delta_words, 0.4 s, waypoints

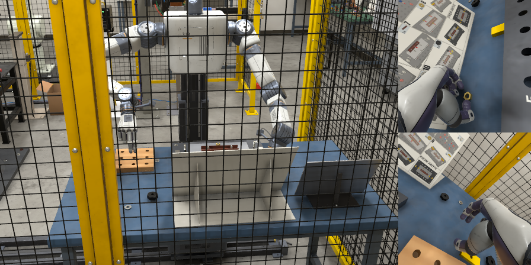R -267 789 1568, 4 97 -26, 11 -26 -96, 43, tips 15 18 124, 24 75 125, 6 76 126, -10 40 66, -21 39 60. L 236 900 1471, 0 100 0, 75 0 66, 14, tips 17 -26 107, 17 -67 108, 6 -43 74, -10 -40 66, -22 -39 59. Base. Camera 910, 0 42 91, 100 0 0

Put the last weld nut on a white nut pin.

R right 0 tipnear 1 cw 1 open 1t500500500i500500500r500500500l499500500 L down 16 tipaway 0 close 1t500500500i500500500m500500500r500500499l500500500 B500501500
